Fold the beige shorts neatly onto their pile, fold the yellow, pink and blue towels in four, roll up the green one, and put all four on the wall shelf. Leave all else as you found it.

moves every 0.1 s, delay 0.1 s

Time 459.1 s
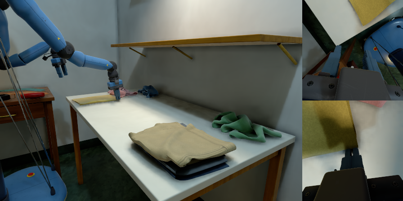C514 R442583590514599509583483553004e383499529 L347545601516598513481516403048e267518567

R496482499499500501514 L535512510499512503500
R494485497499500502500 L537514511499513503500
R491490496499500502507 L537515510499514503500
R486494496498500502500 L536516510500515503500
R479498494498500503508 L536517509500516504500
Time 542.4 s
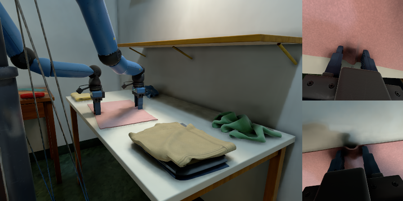C514 R481586544500600501542500409041e455504472 L424586517501600501542500409041e362508470

hold
hold
R500505499
R500504499499500501492 L499504499500500500493
hold
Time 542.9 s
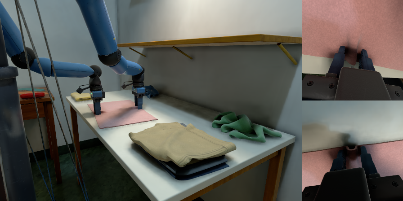C514 R481586544501600501542501409034e455504472 L424586517500600500542500409033e362507471

hold
R500504500500500500500 L498505499
R500505500500500500493 L498505499500500501493
hold
R500504499500500500493 L499505500499500500492
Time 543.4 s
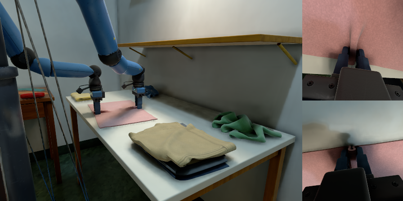C514 R481586544500600500542500409020e455504472 L424586517500600501542500409020e362508470

hold
R500505499499500500493 L499505500500500501494
L499505500500500501500
R499505499500500500495 L499505499499500500494
R499505499500500500495 L499505499499500500494
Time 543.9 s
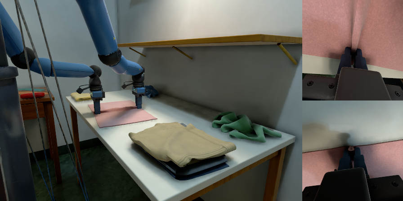C514 R481586544500600500542500409011e455504472 L424586517500600501543500410011e362508471

R500504499499500501495 L498504500500500501495
L499504500500500501495
R500505499500500500500 L499505499500500500495
hold
hold
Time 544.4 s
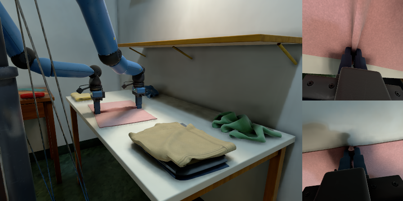C514 R481586544500600500542500409010e455504472 L424586517500600501543500410010e362508470

L499505499499500501500
hold
hold
R499502499 L498502499
R499499499500500501500 L498498499
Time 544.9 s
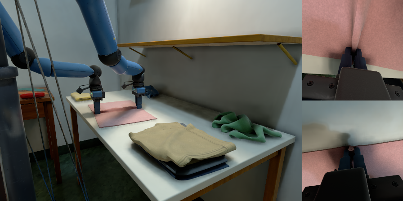C514 R481586544500600501542501409010e455504472 L424586517500600500543500410010e362508471

R498496500 L497496500500500501500
R498493500 L498493500501500501500
R498490500501500500500 L498490500
R498489500 L497490500501500500500
R497489501501500501500 L497490501501500501500
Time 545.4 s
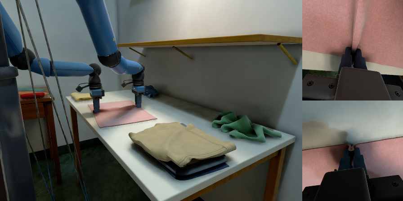C514 R480583544499600501542501409009e454505470 L424583517499600501543501410009e361508469

R497489502501500501500 L496489501501500501500
R497489502 L496488502501500501500
R496488502501500501500 L496488502501500501500
R496486502 L496486502
R495485502502499501500 L495486502502500500500
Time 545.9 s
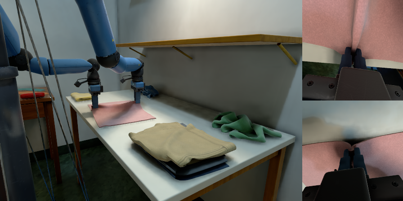C514 R479577545498600503542504409009e454506468 L422577518498600503543504410009e359509468

R494485504503499500500 L494485503503500501500
R493484505504499500500 L493484505504500501500
R491482507504499500500 L491482506505499500500
R490481508504499500500 L490481507505499500500
R488480510505499501500 L488480508505499501500
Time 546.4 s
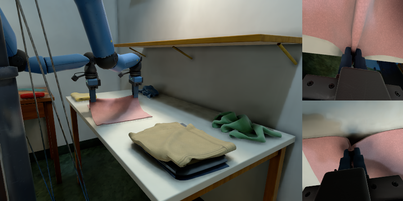C514 R475568547498600509544509410009e452507466 L418568520498600509543509410009e356510466

R486479511505499501500 L487479510505499501500
R485478513505499500500 L487478511505499500500
R484478514505499500500 L485478511505499500500
R483478515505499501500 L484479512505499501500
R483479516505499501500 L484479514505499501500
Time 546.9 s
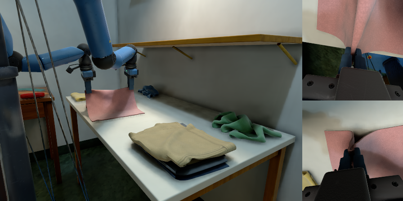C514 R468557554497598518545518412009e450507466 L411556525497598519545518412009e352512464

R483479517506499500500 L485479515505499501500
R483480518506499500500 L485480514505499501500
R484482518505499500500 L485482515506499500500
R484483518505499501500 L485484515506499500500
R484484519506499501500 L485484516505499500500
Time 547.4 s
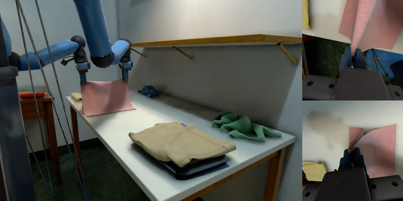C514 R458546563496596528547526416009e447506470 L402545533496596528546527415009e349512464

R484484520506499500500 L486484517505499500500
R483485521505498500500 L485484519506498501500
R482485522505498500500 L485485520506498501500
R482486523505499500500 L485486520505499500500
R483486524506499500500 L484486520505499500500
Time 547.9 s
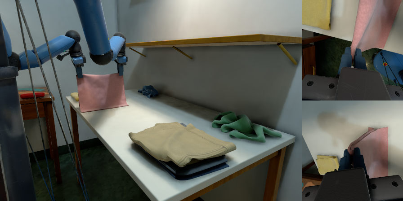C514 R450538573495593536548534419009e445503476 L395538542495593537548535419009e348512465

R483487523505499500500 L484487520505499500500
R483488522505499500500 L485488519505499500500
R484489521505498500500 L487490518505498500500
R486491520505498500500 L488491518505498500500
R488493518505499500500 L488493516505499501500
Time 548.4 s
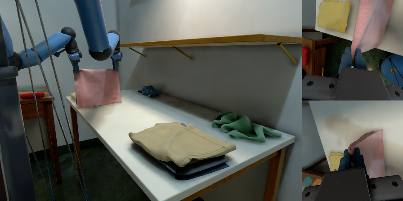C514 R440531587494589546550542425009e442499483 L386530554494589546550542425009e348512468

R489495516505499501500 L489495515505499501500
R490496515504499501500 L491497513504499500500
R491498513503499501500 L492498512503499500500
R492498511 L493499511502500501500
R493498511502500501500 L493499511502500501500
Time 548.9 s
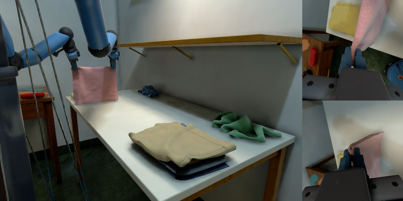C514 R434528596492585552551548429009e440496488 L381528562493585552551548429009e347511470

R494499509502500501500 L494499509502500501500
R495499508502500501500 L495499508502500501500
R495499507502500501500 L495498507
R496499507 L495498507501499501500
R496499506501499501500 L496499506
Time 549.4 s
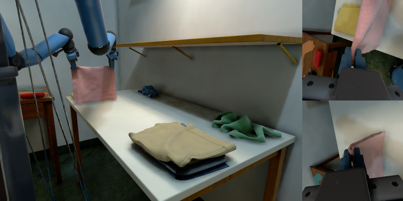C514 R431528602490583555550552431009e439493491 L378528568491583555550551430009e347511472

R497499505 L497500505501500501500
R498500503501500500500 L498500503
R499499501 L499499501
hold
hold
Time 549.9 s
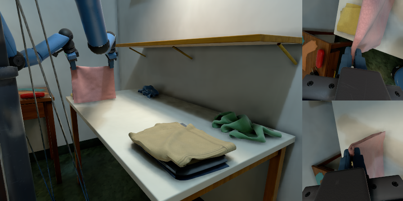C514 R429528604490582556550553432009e439492492 L376528570490582556550553431009e347511473

hold
hold
hold
R501499499 L501500499
hold
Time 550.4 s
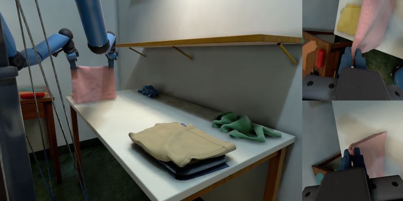C514 R430528604490582556550553432009e439492492 L376528570490582556550553431009e347511473

L500500499
hold
hold
hold
hold
